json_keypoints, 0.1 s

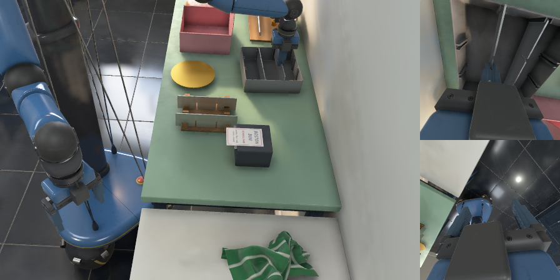R 562 -343 209, 0 0 -100, 0 -100 0, 94. L 424 619 70, 0 0 -100, -69 -72 0, 2. Base. Camera 1092 -522 980, -45 51 -73, 72 70 5
{"right": {"points": [562.2, -343.0, 328.6, 562.1, -286.0, 208.6, 562.1, -400.0, 208.6]}, "left": {"points": [423.8, 619.3, 189.8, 416.2, 610.9, 69.9, 431.3, 626.7, 69.8]}, "base": [0.0, 0.0, 0.000]}

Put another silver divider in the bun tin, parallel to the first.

{"left": {"points": [423.9, 619.3, 176.5, 417.0, 611.6, 56.5, 430.8, 626.1, 56.4]}, "base": [-0.1, 0.0, 0.000]}
